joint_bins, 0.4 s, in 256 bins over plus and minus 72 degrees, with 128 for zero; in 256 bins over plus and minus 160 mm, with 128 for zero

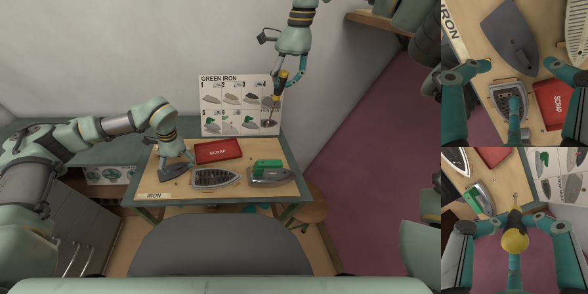R joints 124 21 -117 58 -96 117 -136, 594 -204 336, 0 0 -100, 61 -79 0, 25, tips 0 -20 145, 18 10 144, -17 10 144. L joints 78 39 -80 115 -138 118 57, 446 166 81, 1 0 -100, 92 38 1, 83, tips 0 55 146, 40 -23 146, -40 -24 146. Torso joints 386. Base. Camera 106 0 559, 67 0 -75, 0 -100 0

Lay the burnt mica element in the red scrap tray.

128 128 128 128 128 128 128 17 128 128 128 128 128 128 128 128 128 129 125 127 129 128 128 126 90 128 117 128 119 134 128 137 134 128 128 128 128 128
